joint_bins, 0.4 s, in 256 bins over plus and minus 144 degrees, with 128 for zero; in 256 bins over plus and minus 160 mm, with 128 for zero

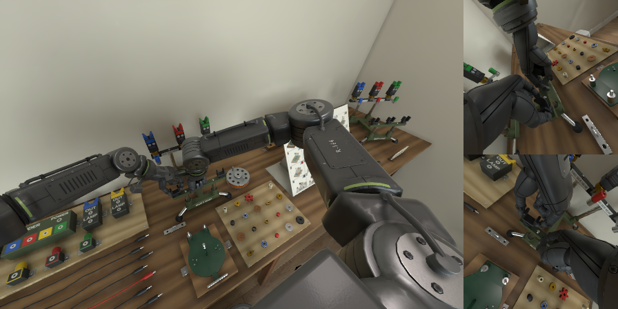R joints 89 38 -106 107 73 -70 77, 470 -111 965, -42 5 -90, 90 -5 -43, 0, tips 28 66 79, 23 85 104, 5 33 54, -8 32 49, -18 31 46. L joints 85 16 -103 72 119 -48 -43, 527 -50 971, -11 0 -99, -7 100 0, 14, tips 12 -21 104, 13 -59 105, 5 -38 53, -8 -35 48, -18 -34 43. Torso joints 797. Base. Head -30 43. Camera 123 -42 1473, 63 -37 -68, -51 -86 0

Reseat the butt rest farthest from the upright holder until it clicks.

129 128 128 129 129 128 128 0 128 128 128 129 132 125 128 128 128 128 128 128 128 128 128 128 128 128 128 128 128 128 0 128 128 128 128 128 128 128 128 128 128 128 128 128 128 128 132 128 128 128 128 128
